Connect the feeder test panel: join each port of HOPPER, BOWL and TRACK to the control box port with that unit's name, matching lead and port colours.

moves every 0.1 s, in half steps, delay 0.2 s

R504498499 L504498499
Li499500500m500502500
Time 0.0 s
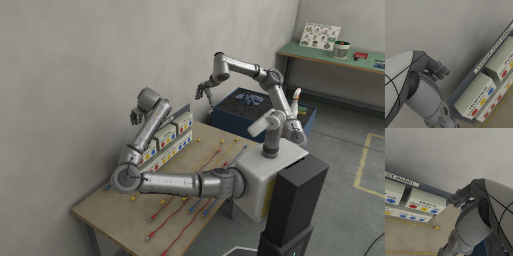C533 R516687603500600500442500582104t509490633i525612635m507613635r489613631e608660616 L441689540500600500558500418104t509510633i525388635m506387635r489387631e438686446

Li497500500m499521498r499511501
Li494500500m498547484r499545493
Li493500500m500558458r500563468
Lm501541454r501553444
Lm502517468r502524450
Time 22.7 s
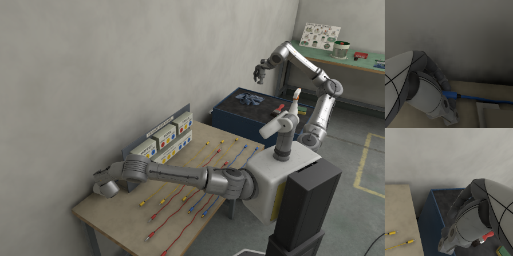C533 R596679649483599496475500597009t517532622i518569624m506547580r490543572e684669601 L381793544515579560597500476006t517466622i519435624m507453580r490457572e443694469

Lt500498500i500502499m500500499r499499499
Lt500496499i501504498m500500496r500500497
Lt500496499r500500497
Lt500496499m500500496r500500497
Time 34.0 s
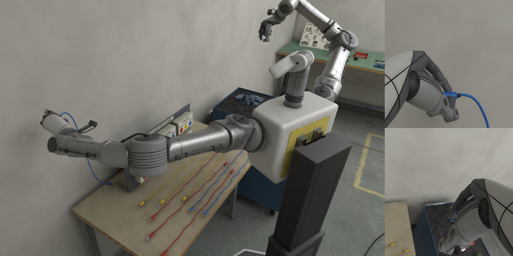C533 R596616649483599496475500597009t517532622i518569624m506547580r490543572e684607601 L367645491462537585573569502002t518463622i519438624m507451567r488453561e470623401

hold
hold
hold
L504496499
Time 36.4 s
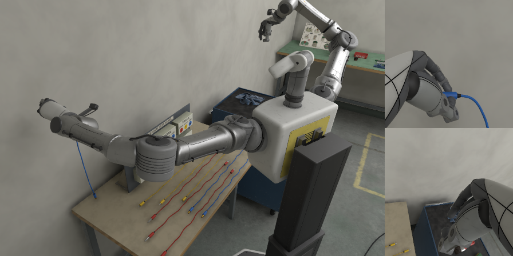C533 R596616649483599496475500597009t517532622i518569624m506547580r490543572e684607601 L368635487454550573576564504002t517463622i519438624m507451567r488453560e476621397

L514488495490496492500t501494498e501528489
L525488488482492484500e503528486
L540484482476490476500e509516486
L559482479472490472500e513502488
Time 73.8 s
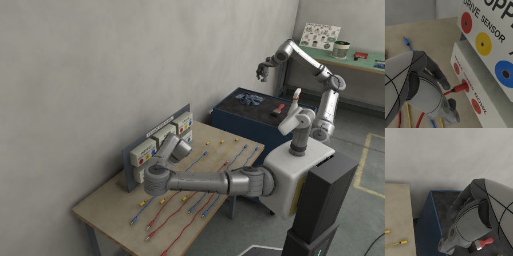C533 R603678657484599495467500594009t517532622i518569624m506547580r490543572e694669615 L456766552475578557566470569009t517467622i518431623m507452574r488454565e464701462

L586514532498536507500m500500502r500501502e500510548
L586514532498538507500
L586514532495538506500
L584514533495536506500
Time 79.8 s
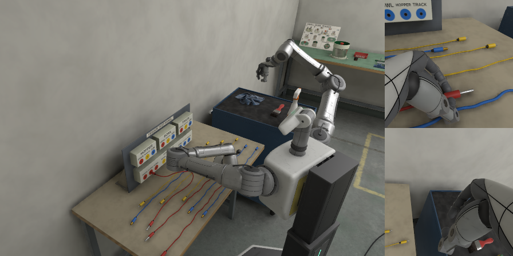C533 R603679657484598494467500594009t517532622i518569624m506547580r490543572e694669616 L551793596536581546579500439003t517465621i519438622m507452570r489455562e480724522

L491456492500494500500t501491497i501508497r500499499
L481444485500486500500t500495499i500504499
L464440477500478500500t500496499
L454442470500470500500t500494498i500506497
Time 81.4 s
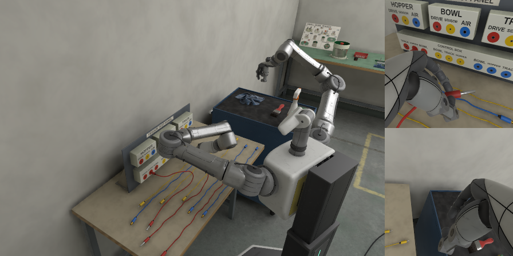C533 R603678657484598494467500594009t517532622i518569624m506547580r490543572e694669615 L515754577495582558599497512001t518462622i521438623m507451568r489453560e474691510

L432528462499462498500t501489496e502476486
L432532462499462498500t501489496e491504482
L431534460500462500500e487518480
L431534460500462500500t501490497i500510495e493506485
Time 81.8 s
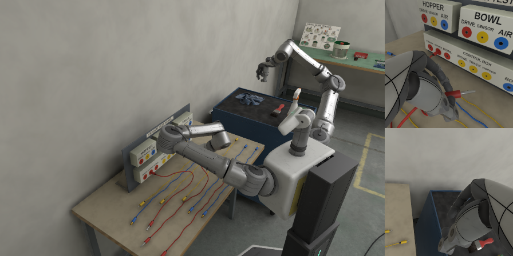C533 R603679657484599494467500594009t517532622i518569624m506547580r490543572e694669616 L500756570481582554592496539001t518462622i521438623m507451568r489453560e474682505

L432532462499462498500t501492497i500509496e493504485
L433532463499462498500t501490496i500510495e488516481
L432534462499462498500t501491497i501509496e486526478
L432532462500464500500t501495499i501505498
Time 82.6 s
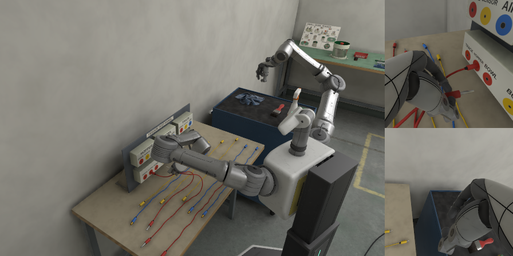C533 R603679657484599494467500594009t517532622i518569624m506547580r490543572e694669615 L470771554457583536559495581002t517462623i519438624m507451568r489453560e469689495

L471506515t501494498
L482504509t501493498i501507497
L492502503t501495498i501505497
Li501505498
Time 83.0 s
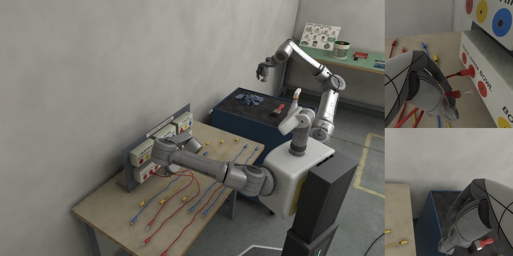C533 R603679657484599494467500594009t517532622i518569624m506547580r490543572e694669615 L461774556455583533553495585002t518462622i519438623m507451568r489453560e469692495

hold
L500498497
hold
hold
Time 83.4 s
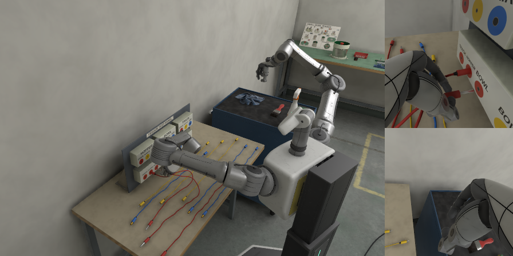C533 R603679657484599494467500594009t517532622i518569624m506547580r490543572e694669615 L460775557455583533553495585002t518463622i519438623m507451568r489453560e468692495

hold
L500498497501500502500
L500498500502500503500
L498496501504498505500
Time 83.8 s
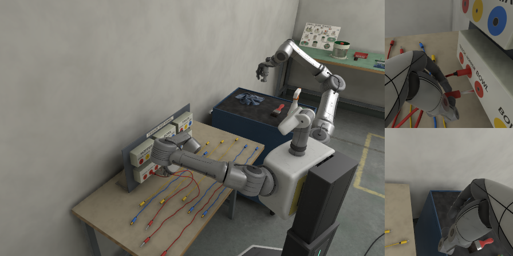C533 R603679657484599494467500594009t517532622i518569624m506547580r490543572e694669615 L460775557455583533553495585002t518463622i519438624m507451568r489453560e468692495

L497496502504498505500
L494498502504500505500
L492498503
L492498503
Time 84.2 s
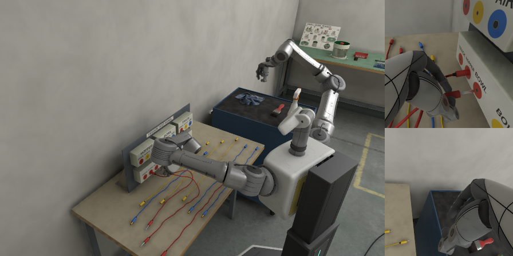C533 R603679657484599494467500594009t517532622i518569624m506547580r490543572e694669615 L459774557452581534552495585002t518463622i519438624m507451568r489453560e469692496

L494498502
hold
hold
hold
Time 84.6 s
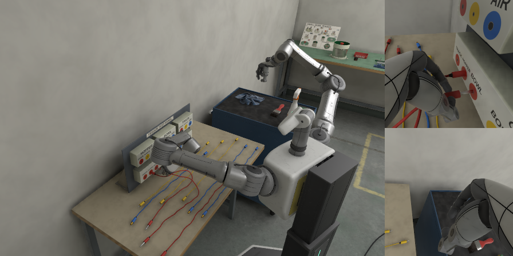C533 R603679657484599494467500594009t517532622i518569624m506547580r490543572e694669615 L457774559451580535553495585002t518463622i519438624m507451568r489453560e469692496

hold
L497498500t501491497i502510495m500501501r500501501
L492498503t501485495i503515492
L486498508t501483494i503516491
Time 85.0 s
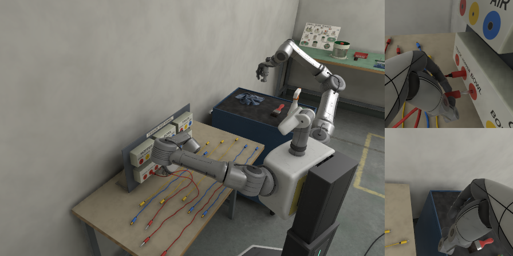C533 R603679657484599494467500594009t517532622i518569624m506547580r490543572e694669615 L457774559451580535553495585002t518463622i519438624m507451568r489453560e469692496

L482500509t502483494i502516491
L480500510t502480491i502519488m500499499r500500499
L480502510t503476489i505522486
L480502510t503472486i506525483
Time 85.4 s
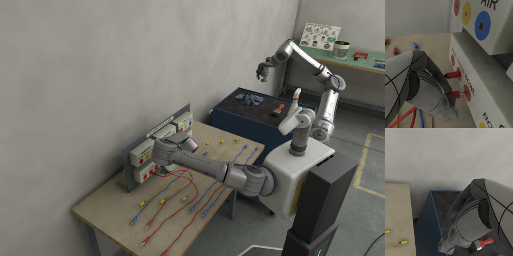C533 R603678657484598495467500594009t517532622i518569624m506547580r490543572e694669615 L454774560451580535553495585000t518462622i519439623m507452569r489454561e469693496

L479502512t503469485i506527481r500499500
L479502512t504466482i507530478
L482502509t504465480i507531476
L485500507t505465480
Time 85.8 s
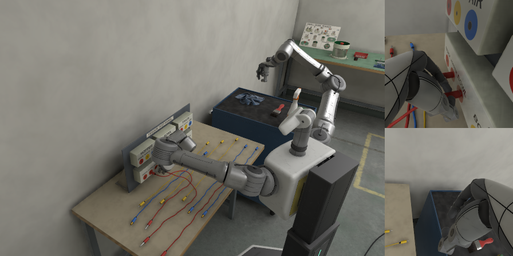C533 R603678657484598495467500594009t517532622i518569624m506547580r490543572e694669616 L452774562451580535553495585000t518462622i519439623m507451568r489453560e469693497

L486498505t504465481
L488498504t504465481
L490498503t504465481
Lt504465480
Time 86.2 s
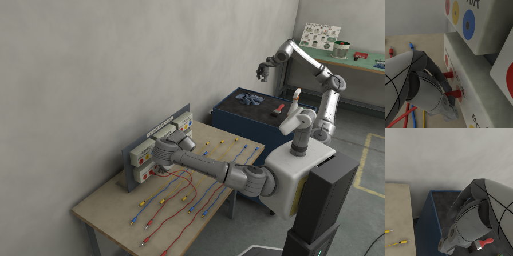C533 R603678657484598494467500594009t517532622i518569624m506547580r490543572e694669616 L452774563452580535553495585000t518461622i519439622m507451568r489453560e469693497

L490498503t504465480
Lt504465480
Lt504465480
Lt503473487i505525484
L496498501t501490497i502510496
L500496500t500501500i500499500
L503492498
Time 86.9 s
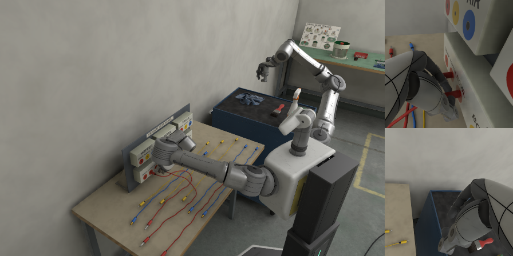C533 R603678657484598494467500594009t517532622i518569624m506547580r490543572e694669616 L452774563451580535553495585000t518461622i520439623m507451568r489453560e469693497

L506488495t500501500
L513478490500504500500t500501500i500500499
L521470484500508500500t500503500i500498500
L528468481500518500500t499504500i499494500m500501504r500501503
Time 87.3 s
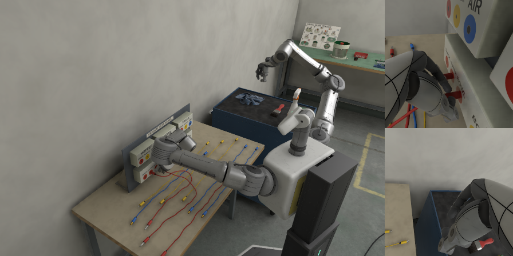C533 R602679657484599494467500594009t517532622i518569624m506547580r490543572e694669616 L452773562451580535553495585002t518463622i519437623m507451568r489453560e469692497

L535472483500526500500m500502507r500503506
L551484488498532501500t500503500m500502508r500503507
L569498494497536500500i500498501m500500507r500502507
L582508502498538501500i500499501m500500505e505492514
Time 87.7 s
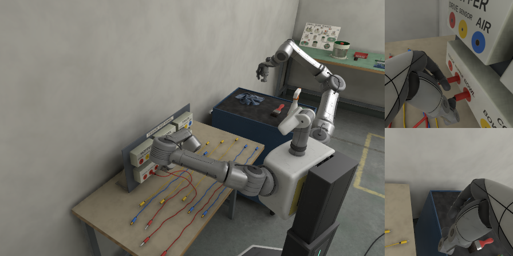C533 R603678657484598494467500594009t517532622i518569624m506547580r490543572e694669615 L459767559457580542565495576008t517466622i518432623m507453573r489455565e468687491

L591512506500538500500r500500503e509496528
L595514507500536500500m500500502
L595514507498536501500
L595516507498538501500
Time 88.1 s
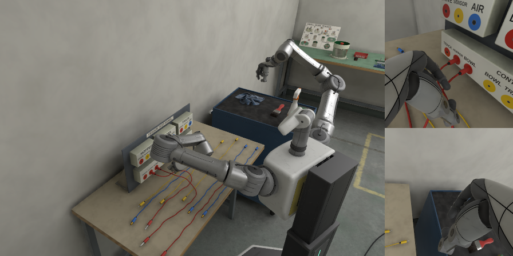C533 R603678657484599494467500594009t517532622i518569624m506547580r490543572e694669615 L478769561470580552584496555010t517468622i518431624m507453579r489457571e469685493

L593516509500538500500
L593516509500538500500
L593516506500538500500
L593516506500538500500e527512560
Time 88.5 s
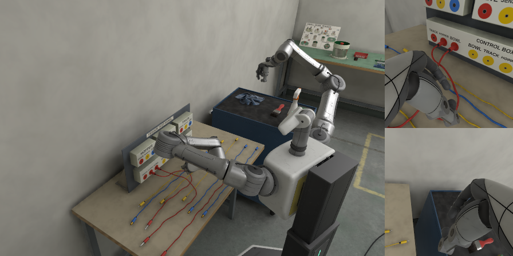C533 R603679657484599494467500594009t517532622i518569624m506547580r490543572e694669615 L499772563484580558595498530010t517468622i518431624m507453580r489456571e472687503

L593516509500536500500
L593514509498536501500
L594514510498538501500
L593514509500538500500
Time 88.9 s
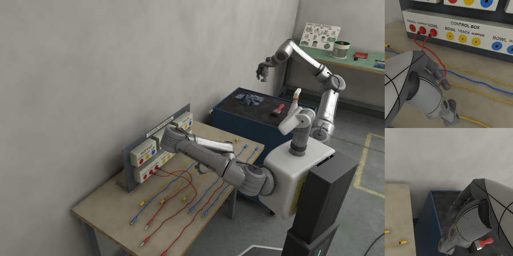C533 R603679657484599494467500594009t517532622i518569624m506547580r490543572e694669616 L519776565500580560600498503010t517468622i518431624m507453580r489456571e478691516

L592516507500538500500
L587516508500538500500
L579516507500538500500
L568514506500536500500e529504531
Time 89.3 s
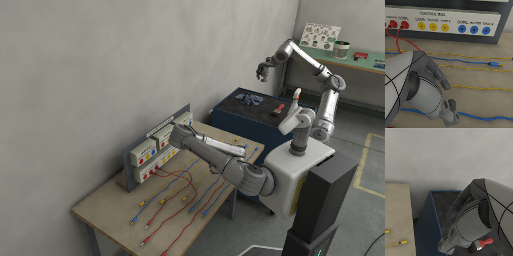C533 R603679657484599494467500594009t517532622i518569624m506547580r490543572e694669615 L540779568515581557597499475010t517468622i518431624m507453580r489456571e486695530

L554514504500532500500e522500521
L538510503502526499500e510496510
L521506501502516499500
L510500500500508500500
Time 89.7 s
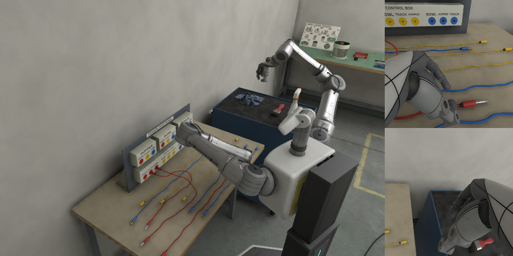C533 R603679657484598494467500594009t517532622i518569624m506547580r490543572e694669616 L554783569528581551588500452010t517468622i518431624m507453580r489456571e493697537

L503498498
L500498497
hold
L500500497
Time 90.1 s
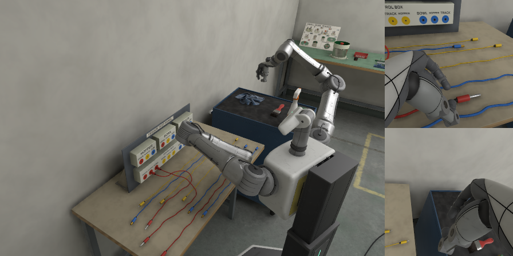C533 R603679657484598494467500594009t517532622i518569624m506547580r490543572e694669616 L557783570531581550585500447010t517468622i518431624m507453580r489456571e494697538

L501504504
L505510514500502500500
L508518524
L511524530502504499500
L508526527
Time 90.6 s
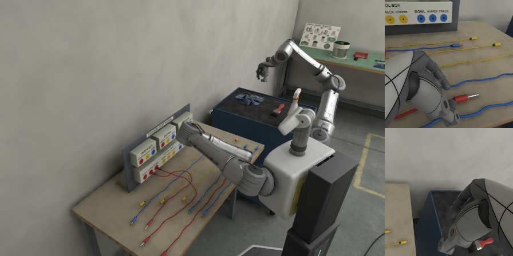C533 R603679657484599494467500594009t517532622i518569624m506547580r490543572e694669616 L557785572532581549584500446010t517468622i518431624m507453580r489456571e494698539

L506524518
L503522508
L500520500
L500514497
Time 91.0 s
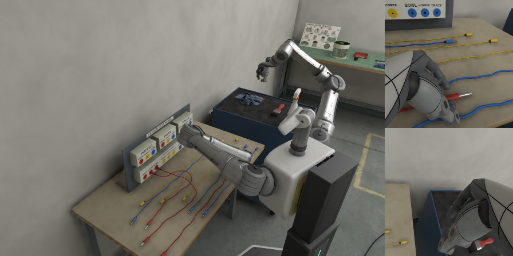C533 R603679657484598494467500594009t517532622i518569624m506547580r490543572e694669616 L559791577533581549584500445010t517468622i518431624m507453580r489456571e496702541

L500508497
L500504497
Li499500500
Lt500500501
hold
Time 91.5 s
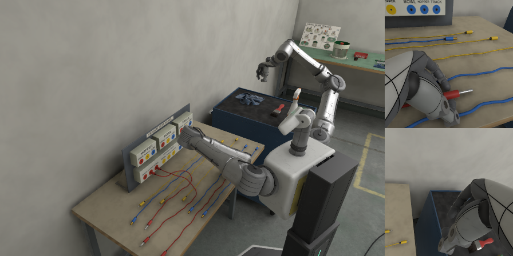C533 R603678657484598494467500594009t517532622i518569624m506547580r490543572e694669616 L559793578533580550583500445010t517468622i518430623m507453580r489456571e496705541

Li500501501
Lt500496501i500504501
hold
Lt501495500i501505500
Lt501495500i501506500
Lt501495500
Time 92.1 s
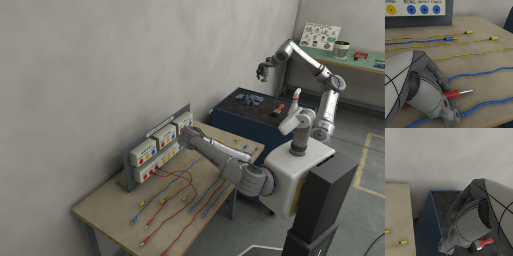C533 R603679657484598494467500594009t517532622i518569624m506547580r490543572e694669616 L559793578533580550583500445006t517466622i518433624m507453580r489456571e496705541

Li500505500
L499504498t500497499i500504498
Lt501492497i501509496m500500497r500500498
Lt501487495i502513493r500500497
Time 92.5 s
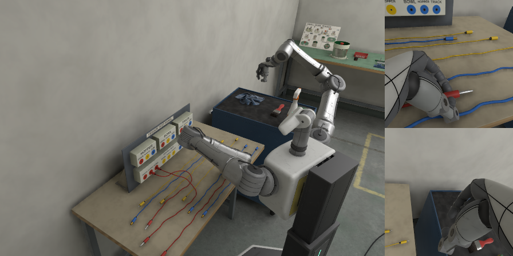C533 R603679657484598494467500594009t517532622i518569624m506547580r490543572e694669616 L559793578533580550583500445002t517463622i519437624m507453580r489456571e496705541

Lt501486496i502513494m500500496r500500497
Lt501487496m500500497r500500497
Lt501487496m500500497r500500497
L499498498t501487496m500500497r500500497
L498492497t501487496m500500497r500499497
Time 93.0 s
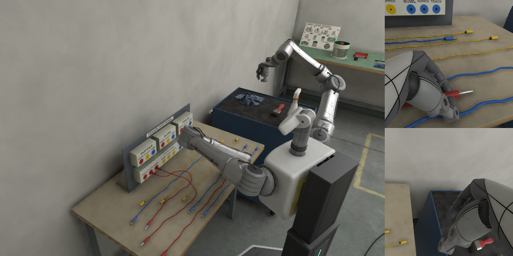C533 R603679657484598494467500594009t517532622i518569624m506547580r490543572e694669616 L559793578533580549583500445001t518462622i519438623m507453576r489456567e496705541

L496476495t501489497i502511495m500500497r500499497
L492458493500498500500t500493498i501507497m500500497r500499497
L476444486499490498500t500494498i501506497m500500497r500499497
L457438478499480496500t500494498m500499497e472448464
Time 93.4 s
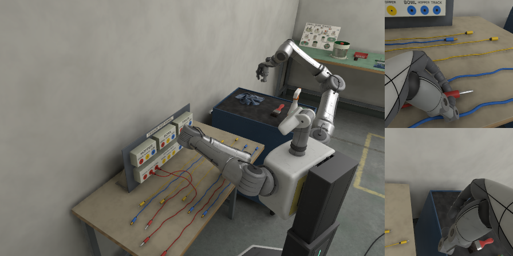C533 R603679657484598494467500594009t517532622i518569624m506547580r490543572e694669616 L559791577533581549584500445000t518462622i519438624m507453572r489455563e496703541

L438436470499472493500i501507497r500499499e462446448
L426436464499466493500t501492497i502508496e456444438
L421434460498462491500t501491497i502509496r500499500
L419434461497462492500t501490497i502511495
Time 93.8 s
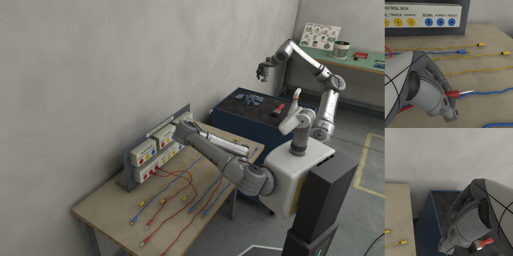C533 R603679657484598494467500594009t517532622i518569624m506547580r490543572e694669616 L550779574528580553590497457002t518462622i519438624m507452568r489454561e490692533

L419432461497462492500t501488496i502512494
L419432461498462491500t501487495i502513493
L419434461498462491500t501487495e470446394
L421434463497462492500t501487495
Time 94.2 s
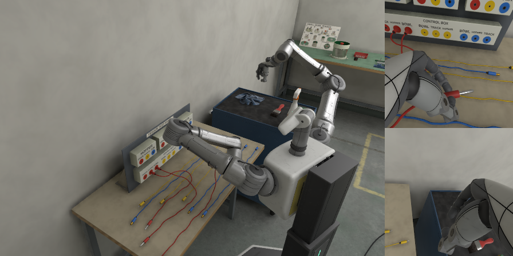C533 R603679657484598494467500594009t517532622i518569624m506547580r490543572e694669615 L531763565517580558598489486001t518462622i519438624m507452568r489453561e478677510

L421438463497462492500t501487496
L418446463499462493500t501487496
L416470461499462493500t501487496
L415498460501462492500t501487495e487506421
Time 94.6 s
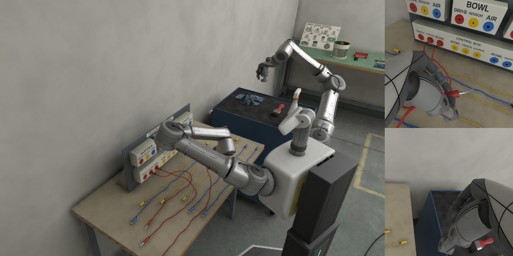C533 R603679657484598494467500594009t517532622i518569624m506547580r490543572e694669616 L515751558506580560598484511001t518462622i519438624m507452568r489453561e475670492

L414524461502462493500t501489496i502511495e485522438
L414540461504462495500t501491497i502510496e482536448
L412548459505462494500t501492497i502508496r500500499e486534450
L412550459505462494500t501491497i502510495
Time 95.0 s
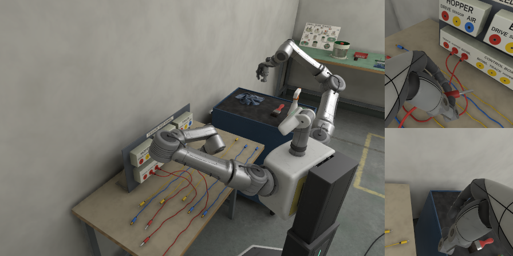C533 R603678657484598494467500594009t517532622i518569624m506547580r490543572e694669616 L497749550495579561590478537001t518462622i519438624m507452568r489453561e471671474

L414548458504462495500t501489496i502511494
L414548458504462495500t501488496i502512494
L412548459505462494500t501488495i502513493
L415548462504464492500t501488495
